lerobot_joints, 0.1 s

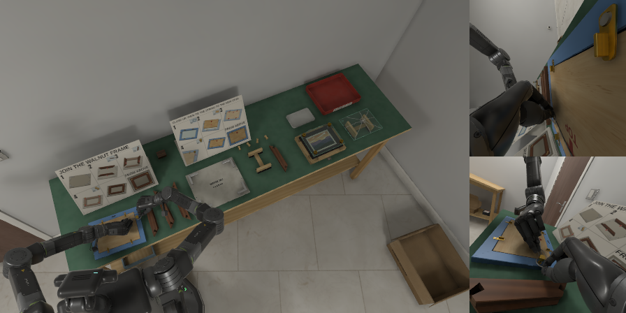R joints 44 52 -69 83 133 -43 -73, 431 -162 29, -7 45 -89, 41 83 39, 0, tips 14 42 125, 17 51 126, 6 45 63, -10 43 56, -22 42 51. L joints 77 18 -125 85 31 19 -19, 416 -96 29, 51 -60 -62, 69 71 -12, 0, tips 14 -42 125, 17 -51 126, 6 -45 63, -10 -43 56, -22 -42 51. Torso joints 391. Base. Camera -244 -359 1709, 41 -21 -89, -43 -90 1
{"right_j1.pos": 43.6, "right_j2.pos": 51.9, "right_j3.pos": -69.2, "right_j4.pos": 83.5, "right_j5.pos": 132.8, "right_j6.pos": -43.4, "right_j7.pos": -72.9, "right_grip.pos": 0, "right_thumb_x.pos": 14.3, "right_thumb_y.pos": 41.9, "right_thumb_z.pos": 124.6, "right_index_x.pos": 17.2, "right_index_y.pos": 51.1, "right_index_z.pos": 125.5, "right_middle_x.pos": 6.2, "right_middle_y.pos": 45.2, "right_middle_z.pos": 62.5, "right_ring_x.pos": -10.0, "right_ring_y.pos": 43.2, "right_ring_z.pos": 55.8, "right_little_x.pos": -21.9, "right_little_y.pos": 41.9, "right_little_z.pos": 50.7, "left_j1.pos": 77.4, "left_j2.pos": 18.3, "left_j3.pos": -124.8, "left_j4.pos": 85.4, "left_j5.pos": 30.7, "left_j6.pos": 19.4, "left_j7.pos": -19.4, "left_grip.pos": 0, "left_thumb_x.pos": 13.8, "left_thumb_y.pos": -42.3, "left_thumb_z.pos": 125.3, "left_index_x.pos": 16.7, "left_index_y.pos": -51.3, "left_index_z.pos": 125.6, "left_middle_x.pos": 6.5, "left_middle_y.pos": -44.9, "left_middle_z.pos": 63.1, "left_ring_x.pos": -9.7, "left_ring_y.pos": -43.0, "left_ring_z.pos": 56.3, "left_little_x.pos": -22.1, "left_little_y.pos": -41.7, "left_little_z.pos": 51.2, "t1.pos": 391.3, "forward.pos": 0.0, "left.pos": 0.0, "turn_left.pos": 0.0}

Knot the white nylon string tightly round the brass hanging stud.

{"right_j1.pos": 44.9, "right_j2.pos": 49.3, "right_j3.pos": -69.5, "right_j4.pos": 77.2, "right_j5.pos": 137.2, "right_j6.pos": -52.0, "right_j7.pos": -73.5, "right_grip.pos": 0, "right_thumb_x.pos": 15.8, "right_thumb_y.pos": 54.3, "right_thumb_z.pos": 120.3, "right_index_x.pos": 18.6, "right_index_y.pos": 38.6, "right_index_z.pos": 120.8, "right_middle_x.pos": 6.2, "right_middle_y.pos": 44.9, "right_middle_z.pos": 63.2, "right_ring_x.pos": -10.1, "right_ring_y.pos": 43.5, "right_ring_z.pos": 55.6, "right_little_x.pos": -21.5, "right_little_y.pos": 41.9, "right_little_z.pos": 50.7, "left_j1.pos": 77.4, "left_j2.pos": 18.0, "left_j3.pos": -125.3, "left_j4.pos": 84.7, "left_j5.pos": 30.2, "left_j6.pos": 20.8, "left_j7.pos": -19.4, "left_grip.pos": 0, "left_thumb_x.pos": 16.2, "left_thumb_y.pos": -57.3, "left_thumb_z.pos": 120.2, "left_index_x.pos": 19.2, "left_index_y.pos": -36.8, "left_index_z.pos": 119.6, "left_middle_x.pos": 6.4, "left_middle_y.pos": -44.8, "left_middle_z.pos": 63.7, "left_ring_x.pos": -9.8, "left_ring_y.pos": -42.8, "left_ring_z.pos": 56.6, "left_little_x.pos": -21.8, "left_little_y.pos": -41.7, "left_little_z.pos": 51.2, "t1.pos": 392.0, "forward.pos": 0.0, "left.pos": 0.0, "turn_left.pos": 0.0}
